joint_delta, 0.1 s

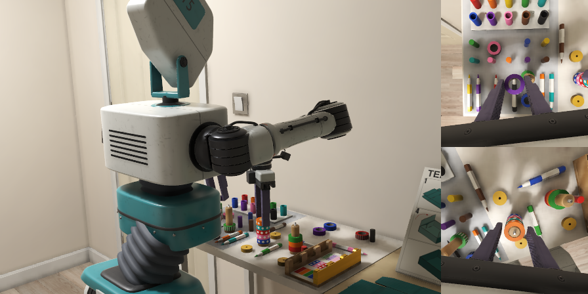R joints 97 13 -107 101 -86 74 -64, 393 -7 85, 0 0 -100, -50 -87 0, 52. L joints 85 52 -89 133 -109 90 -92, 391 192 126, 26 4 -97, 13 -99 0, 41. Torso joints 319. Base. Camera -676 -1018 618, 65 73 -20, 74 -67 -4

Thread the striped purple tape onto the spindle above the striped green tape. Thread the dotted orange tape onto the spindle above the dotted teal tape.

R500500500501500500500501 L500500500500500500500496 B500500500
